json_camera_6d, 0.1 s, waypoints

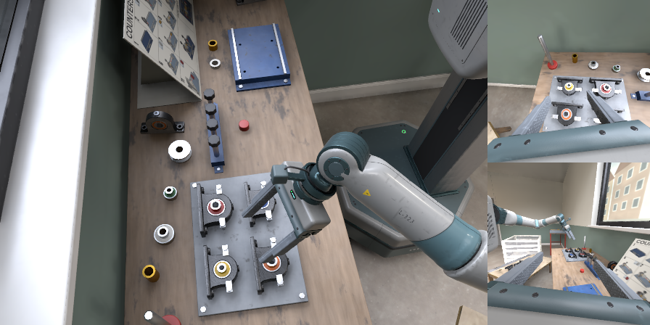R 131 -529 1091, -9 90 -43, -98 -2 18, 128. L 28 145 790, -50 59 63, -33 -81 48, 90. Camera 937, -4 -50 -86
{"right": {"position": [0.131, -0.529, 1.091], "rotation": [-0.150, -0.443, -0.884, -0.984, -0.016, 0.176], "gripper": 0.128}, "left": {"position": [0.028, 0.145, 0.790], "rotation": [-0.797, -0.034, -0.603, -0.332, -0.809, 0.485], "gripper": 0.090}}

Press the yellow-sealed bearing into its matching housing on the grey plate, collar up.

{"done": true}
